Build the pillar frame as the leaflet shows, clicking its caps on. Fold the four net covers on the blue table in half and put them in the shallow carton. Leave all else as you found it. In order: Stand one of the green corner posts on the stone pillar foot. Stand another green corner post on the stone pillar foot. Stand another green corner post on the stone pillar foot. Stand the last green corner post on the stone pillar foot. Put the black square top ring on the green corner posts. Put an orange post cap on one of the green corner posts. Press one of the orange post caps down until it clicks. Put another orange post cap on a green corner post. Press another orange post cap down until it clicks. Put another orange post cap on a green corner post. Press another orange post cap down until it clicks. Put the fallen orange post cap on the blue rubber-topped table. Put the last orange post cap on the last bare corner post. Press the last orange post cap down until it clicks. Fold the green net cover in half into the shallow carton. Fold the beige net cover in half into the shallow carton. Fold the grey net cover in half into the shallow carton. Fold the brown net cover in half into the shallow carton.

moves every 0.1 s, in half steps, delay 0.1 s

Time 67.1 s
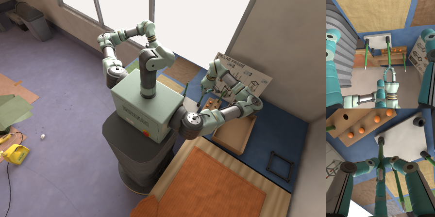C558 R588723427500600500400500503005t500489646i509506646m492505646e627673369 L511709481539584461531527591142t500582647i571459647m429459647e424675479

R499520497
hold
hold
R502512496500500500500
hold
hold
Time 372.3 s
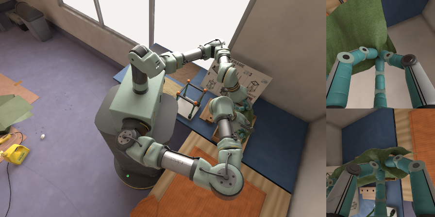C558 R611678336570571490429567478005t500497644i514508644m490506644e559632273 L624677371567571477533500594005t500506645i513493644m491493644e587651453

hold
hold
hold
R508500502503500499500e502504501 L510498503501500498500
R522502505507500499500e502504501 L524502506504502497500
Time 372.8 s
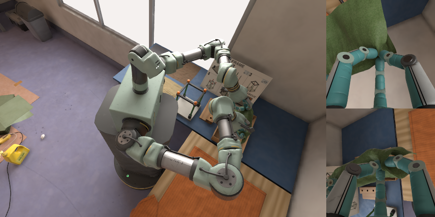C558 R611678336570571490429567478005t500497644i514508644m490506644e559632273 L624677371567571477533500594005t500506645i513493644m491493644e587651453

R541506513513502498500e507514504 L546506511507502495500
R557508517515502497500 L563510513508504493500
R566512521518502496500 L576510515509504491500
R570512521519500494500 L579512517509504491500
R568512521519500494500 L579512517510504490500
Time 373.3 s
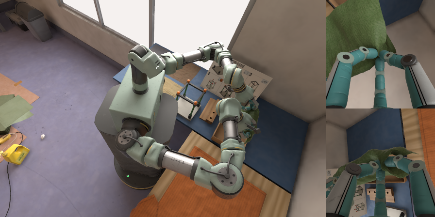C558 R621679339571570496430570485004t500497644i514508644m490506644e560635274 L635679373569569478535494593005t500506645i513493644m491493644e587656453

R568512521519502494500 L577512516512504490500
R567510520519502494500 L577510516512504490500
R568512521521502495500 L577510516511504492500
R568512521521500495500 L579512517509504491500
R568514521521500495500 L579512517509504491500
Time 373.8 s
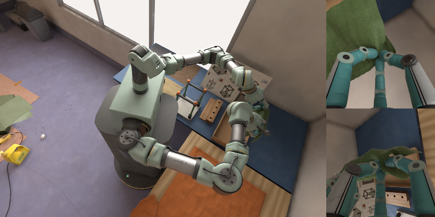C558 R636682344573568505432574495004t500497644i514508644m490506644e564645276 L652682377572567482537485591005t500506646i513493644m491493644e588662452

R568512521519502494500e516538529 L579510517510504490500
R568512521519502494500e516532534 L577510516510504490500
R568510521519502494500e515532535 L577510516510504490500
R566512521519500494500e515542535 L576510515509504491500
R556510518516500495500 L565510514508504493500
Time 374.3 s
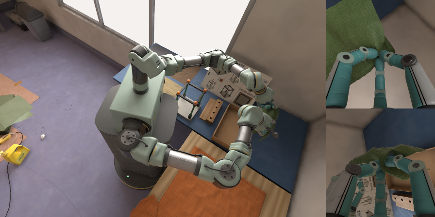C558 R651685349575564513435575506004t500497644i514508644m490506644e567653282 L669685381576563484539476589005t500506646i513493644m491493644e589666449

R545510513514500496500 L552508509508504493500
R534524500509502496500 L538524500503502495500
R528544490503502495500 L531544489
R531576476499502493500 L533576477498500495500
R539604469497502494500 L540602467497502494500
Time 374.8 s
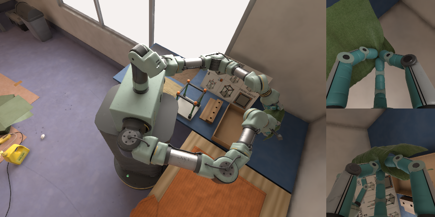C558 R661691350577561517437577512004t500497644i514508644m490506644e569660286 L680691382577561484540472587005t500506646i513493644m491493644e590669445

R548622462497504494500 L547622464497502494500
R549626463495504493500 L548626462496502495500
R540608467 L540608467496502495500
R529584475497502494500 L529582475
R516548483 L515548485498500495500
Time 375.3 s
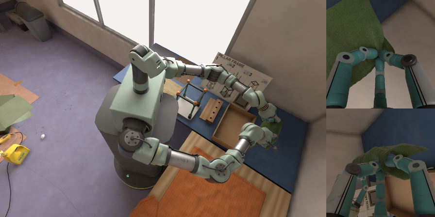C558 R671715344580558514440579511004t500497644i514508644m490506644e569676289 L690714375579558482540473588005t500506646i513493644m491493644e591682435

hold
R497504496
L496498498500500500500
hold
hold
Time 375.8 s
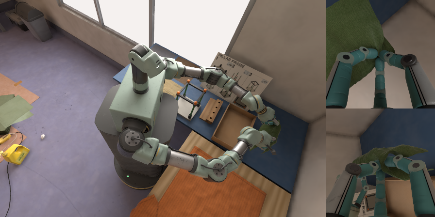C558 R672719342581557513441580511004t500497644i514508644m490506644e568681291 L691719373580557482540473588005t500506646i513493644m491493644e590685431

hold
hold
L496494500
R495494497
L496494500
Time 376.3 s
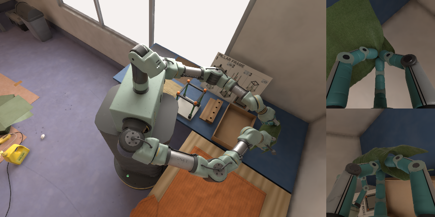C558 R672719342581557513441580511004t500497644i514508644m490506644e568681291 L691719373580557481540473588005t500506646i513493644m491493644e590685431

L496494498
hold
hold
R496496500
hold
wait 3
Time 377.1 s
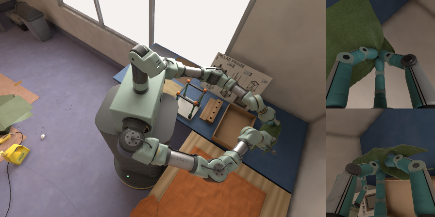C558 R672719342581557513441580511004t500497644i514508644m490506644e568681291 L691719373580557481540473588005t500506646i513493644m491493644e590685431

hold
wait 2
Le507482495
Le511464497
Le513452498
Le509456496
